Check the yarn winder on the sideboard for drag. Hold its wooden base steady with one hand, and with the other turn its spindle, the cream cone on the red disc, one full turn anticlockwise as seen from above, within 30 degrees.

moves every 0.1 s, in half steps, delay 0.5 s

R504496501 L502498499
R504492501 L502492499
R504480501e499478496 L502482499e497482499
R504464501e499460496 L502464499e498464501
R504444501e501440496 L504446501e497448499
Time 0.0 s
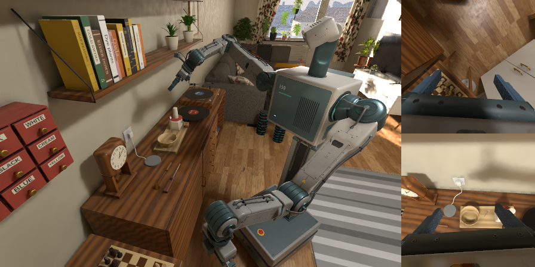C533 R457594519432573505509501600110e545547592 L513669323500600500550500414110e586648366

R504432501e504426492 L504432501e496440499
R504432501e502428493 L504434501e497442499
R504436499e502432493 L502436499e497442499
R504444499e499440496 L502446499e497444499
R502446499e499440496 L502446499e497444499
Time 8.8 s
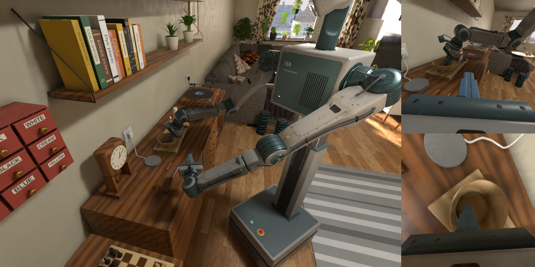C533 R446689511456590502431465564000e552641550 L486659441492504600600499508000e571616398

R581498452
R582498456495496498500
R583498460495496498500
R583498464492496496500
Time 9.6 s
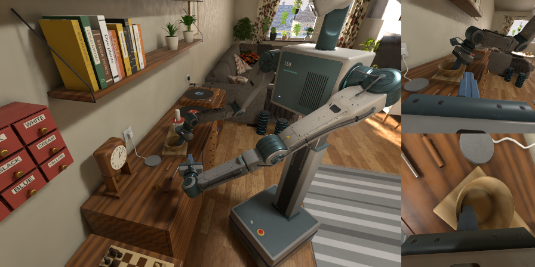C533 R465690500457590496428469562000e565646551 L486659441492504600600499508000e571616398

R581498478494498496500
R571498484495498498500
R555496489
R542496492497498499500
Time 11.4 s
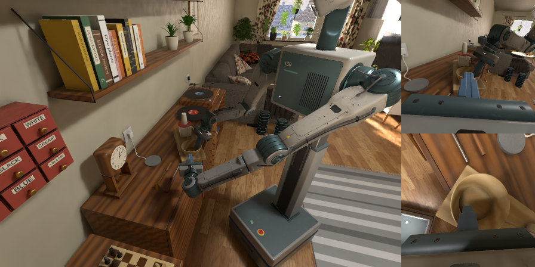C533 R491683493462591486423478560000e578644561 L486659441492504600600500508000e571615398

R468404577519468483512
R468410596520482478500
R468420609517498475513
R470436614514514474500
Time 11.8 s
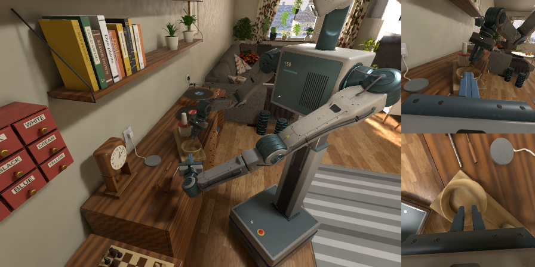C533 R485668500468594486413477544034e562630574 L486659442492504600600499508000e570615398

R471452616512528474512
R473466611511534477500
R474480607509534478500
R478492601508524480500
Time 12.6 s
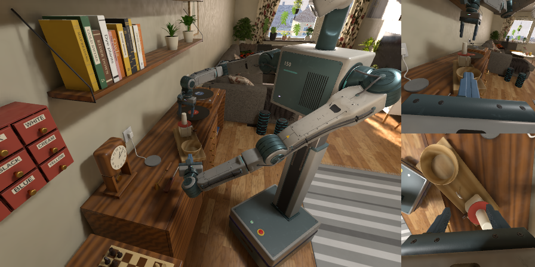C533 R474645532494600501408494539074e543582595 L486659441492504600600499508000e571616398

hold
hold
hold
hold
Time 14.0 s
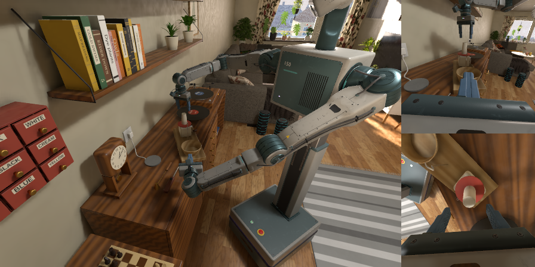C533 R471647550508600506412504547074e542577596 L486659441492504600600499508000e571615398

R502562499489480512480
R502564499493482511500
R502560499496486506490
R504548499
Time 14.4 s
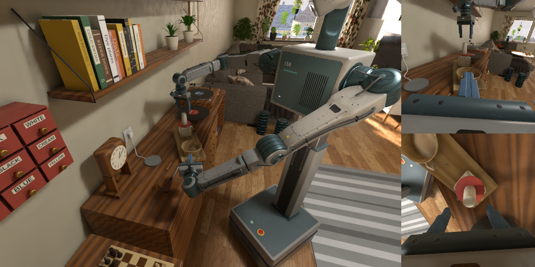C533 R471648550507600505411504546074e542575596 L486659441492504600600499508000e571615398

R504536499498494501500
hold
R504506499
hold
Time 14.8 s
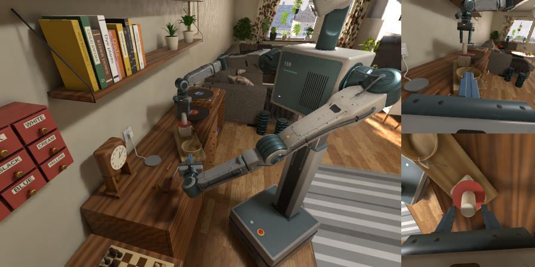C533 R470659550501600500407501536045e545582596 L486659441492504600600499508000e571616398

R504498501500500500460
R504496501500500500460
R503496501500500500460
hold
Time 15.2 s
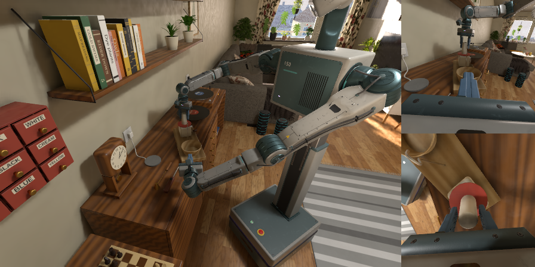C533 R470665550500600499405501532044e547589595 L486659441492504600600499508000e571615398

hold
R504496499501500502490
R504496499501500502490
R504496499501500502490
hold
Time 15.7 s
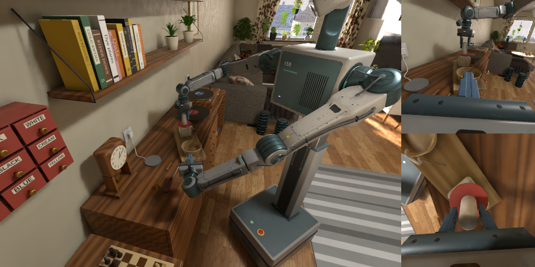C533 R470665550500600499405501532036e547589595 L486659441492504600600499508000e571615398

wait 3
R507496489
R508496476
R514496457
R519496438
R520496425498498501500
R519496417
R521496414
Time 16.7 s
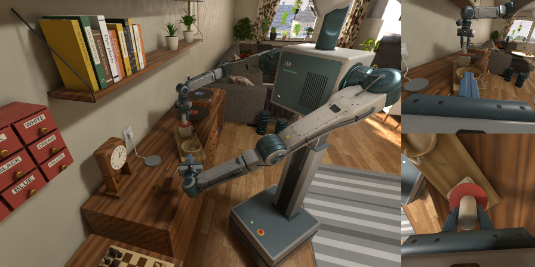C533 R470665550501600500405501532036e547590594 L486659442492504600600499508000e571616398

R521496414
R521496416
R523496415
R521496421498498501500
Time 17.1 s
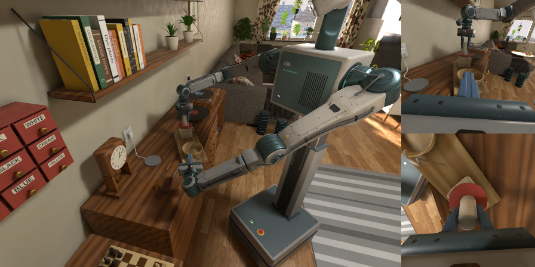C533 R473665542500600500405500532036e548601590 L486659442492504600600499508000e571616398

R520496429
R515496442
R513496457
hold
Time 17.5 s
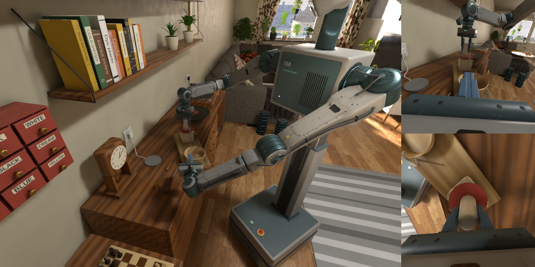C533 R475665529500600501405500532036e548615581 L486659442492504600600499508000e571616398

R505496490
hold
R503496497
hold
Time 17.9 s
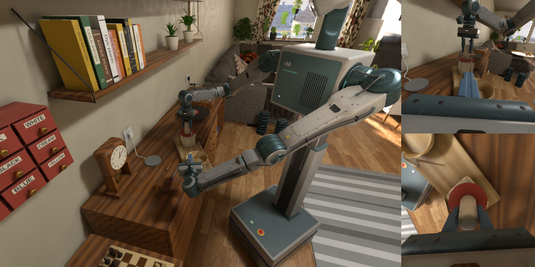C533 R478665518500600501405500531036e549624572 L486659441492504600600499508000e571616398

hold
R503494497 Le504510505
L506500500e504514505
L506508500e503518503
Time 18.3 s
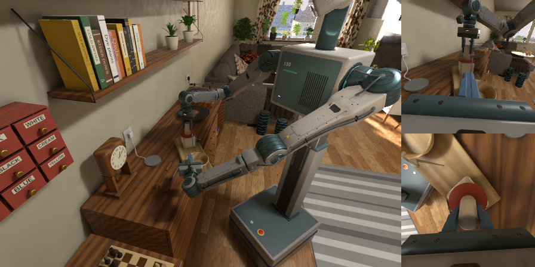C533 R478665517500600500405500531036e548625571 L486659442492504600600499508000e571616398

Re491510503 L506518500e497518499
Re487514505 L506524498e497524499
Re486518507 L506532498e497532499
Re482520509 L506536498e497538499
Re480522509 L506542498e497542499
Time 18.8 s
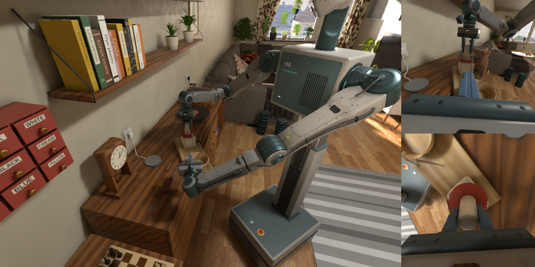C533 R478665517500600500405500531036e548625572 L486660442492504600600499508000e572618398

Re480524509 L504546499e497546499
Re478524510 L504548499e497548499
Re477526508 L504548499e497548499
Re479526507 L506548500e497548499
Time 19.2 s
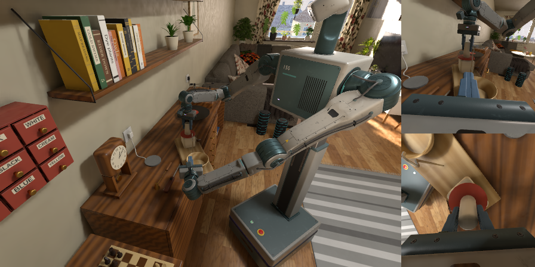C533 R478665517500600500405500531036e546627574 L486665442492504600600499508000e572624398

Re480526505 L506546500e497546499
Re482524504 L506544500e497542499
Re484522502 L506538498e497538499
Re485520501 L506532498e497532499
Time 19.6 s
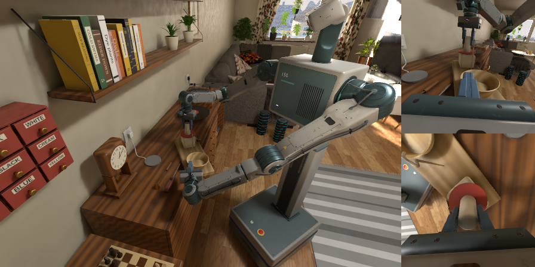C533 R478665517500600500405500531036e543631576 L486673441492504600600499508000e572632398

Re489518500 L506524498e497524499
R503496497 L506518500e497516499
Le497508499
hold
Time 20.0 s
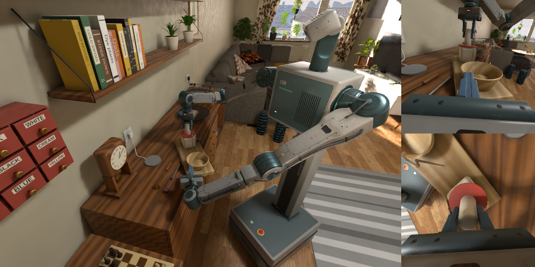C533 R478665517500600500405500531036e540635578 L486682442492504600600499508000e572641398

hold
hold
L495506504496496499500
L488514508492492501500
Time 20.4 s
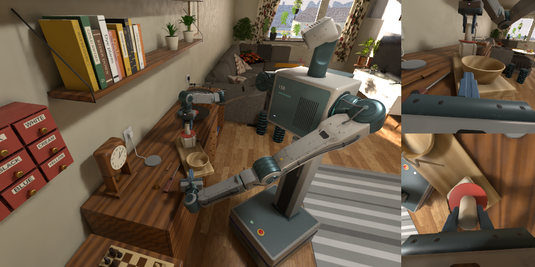C533 R478665517500600500405500531036e539637578 L486687441492504600600499508000e572645398

L486522509491490499500
L494526506491490499500
L499526503494490500500
L504524499494492500500
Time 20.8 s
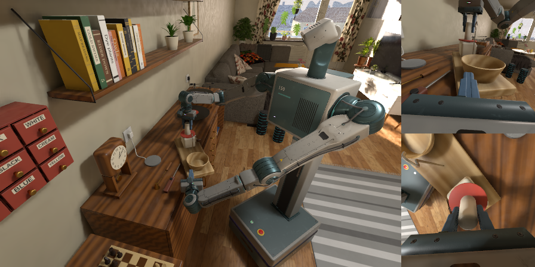C533 R478665517500600500405500531036e538637578 L486687442491504600600499509000e571645398

L504518499
L506514498498496501500
hold
hold
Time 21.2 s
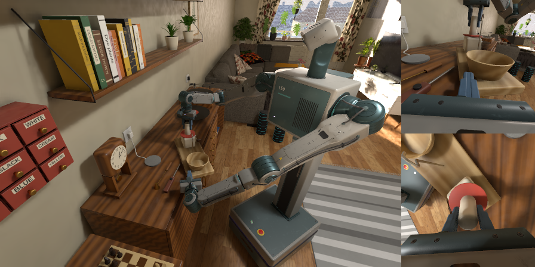C533 R478665517500600500405500531036e538637578 L483692443486510599599500514000e571644399

hold
hold
R503496497500474500500
R503496497500446500500
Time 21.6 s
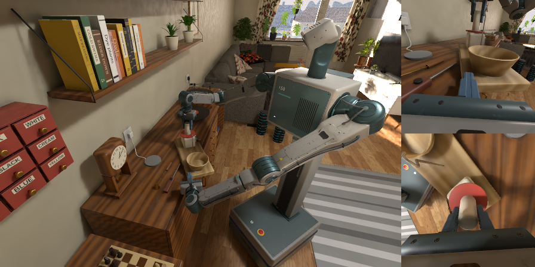C533 R478665517500600500405500531036e538637578 L483694443483510598599501517000e571644399

R503496497498410501500
R503496497498384501500
R503496497498366501500
R503496497500360500500
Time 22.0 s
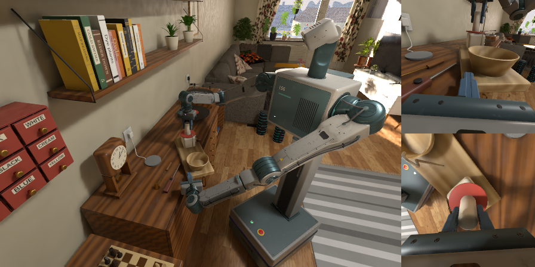C533 R478665517500600500404500529036e538637578 L483694443483510598599501517000e571644399

R503496497500358500500
R503496497500358500500
R503496497498358501500
R504496499498358501500
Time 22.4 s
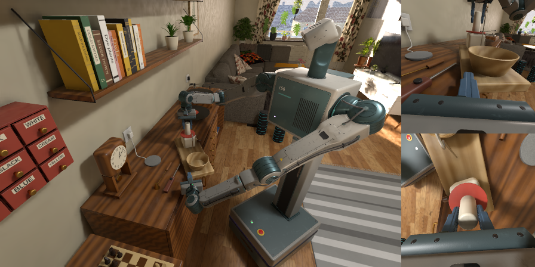C533 R478665517500600500404500470036e538637578 L483694443483510598599501517000e571645399

R504496499498358501500
R504496499498358501500
R504496499498358501500
R504496499499358498500
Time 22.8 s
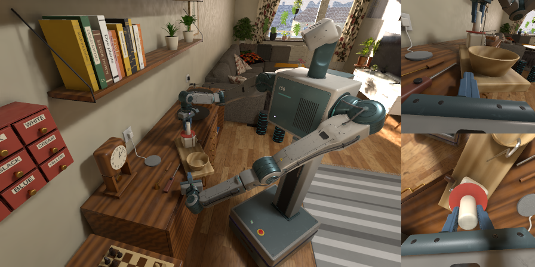C533 R478665517500600500456500410036e538638578 L483694443483509598599501517000e571645399

R506496498499356498500
R506496500499356498500
R504496501500358500500
R504496501500358500500
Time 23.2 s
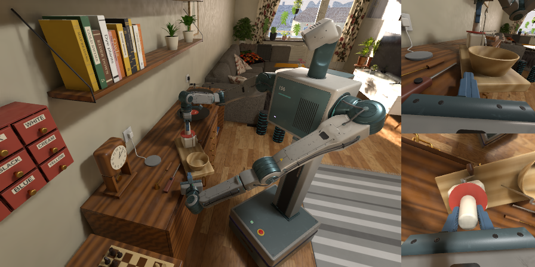C533 R478665516499600500535500406036e538637578 L483694443483509598599501517000e571645399

R504496501500358500500
R504496501500358500500
R504496501500358500500
R503496501501358502500
